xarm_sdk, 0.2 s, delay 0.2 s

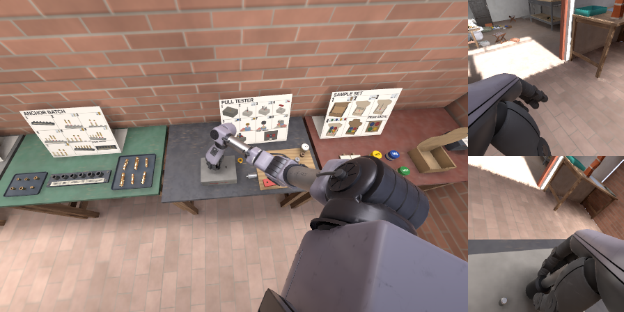R 463 -331 894, 0 -1 -100, 18 98 -1, 18, tips 14 31 123, 22 65 125, 5 62 125, -12 60 122, -31 61 110. L 231 326 981, 50 12 -86, 35 -93 7, 96, tips 15 12 123, 26 -105 124, 5 -106 125, -16 -106 122, -40 -102 103. Base. Head -59 63. Camera 192 -54 1748, 23 -39 -89, -86 -51 0
right.set_servo_cartesian([462.9, -331.3, 893.6, -179.4, 0.1, 169.5])
right.set_gripper_position(156)
right.move_thumb(14.1, 31.1, 123.3)
right.move_index(22.1, 65.3, 125.3)
right.move_middle(5.0, 62.3, 124.6)
right.move_ring(-11.9, 59.7, 122.0)
right.move_little(-31.0, 60.9, 109.6)
left.set_servo_cartesian([231.0, 326.3, 980.8, 175.1, -30.7, 22.9])
left.set_gripper_position(850)
left.move_thumb(15.0, 12.0, 123.1)
left.move_index(25.9, -105.4, 124.4)
left.move_middle(5.0, -106.2, 125.3)
left.move_ring(-16.1, -106.4, 121.7)
left.move_little(-39.7, -102.0, 103.2)
base.move(0.0, 0.0, 0.0)
head.move(-59.1, 63.2)

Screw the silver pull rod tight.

right.set_servo_cartesian([461.8, -330.8, 892.3, -179.5, 0.0, 117.3])
right.set_gripper_position(24)
right.move_thumb(18.5, 53.0, 115.3)
right.move_index(21.1, 50.3, 120.2)
right.move_middle(5.0, 57.3, 122.6)
right.move_ring(-12.1, 59.5, 122.0)
right.move_little(-31.3, 60.7, 109.6)
left.set_servo_cartesian([231.2, 326.6, 980.7, 175.2, -30.7, 22.8])
base.move(-0.1, 0.0, 0.0)
head.move(-59.0, 63.2)
